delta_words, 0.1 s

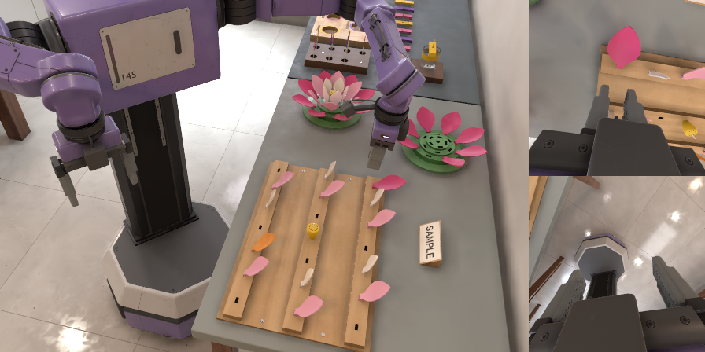R -275 607 588, 0 100 0, -86 0 -51, 94. L 257 742 808, -6 100 2, -25 0 -97, 23. Base. Camera 840, 1 70 71, 100 -1 0

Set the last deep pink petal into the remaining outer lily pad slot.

R right 0 L left 2 down 5 near 2 ccw 1 B500500500
